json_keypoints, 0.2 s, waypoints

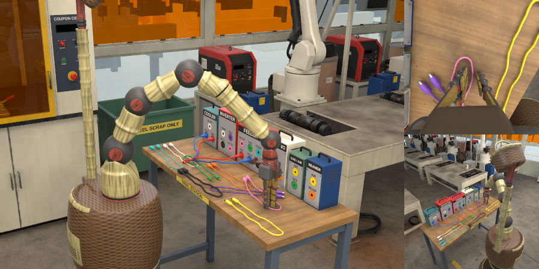R 542 -350 22, 1 -2 -100, -95 -31 -1, 22. Base. Camera -619 -1742 958, 49 81 -34, 86 -51 1
{"arm": {"points": [540.4, -347.5, 142.2, 562.1, -343.2, 22.3, 521.7, -356.2, 22.1]}, "base": [0.0, 0.0, 0.000]}

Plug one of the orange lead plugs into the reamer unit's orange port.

{"arm": {"points": [540.5, -348.0, 170.2, 563.9, -342.9, 50.4, 519.7, -357.1, 50.1]}, "base": [0.2, 0.0, 0.000]}
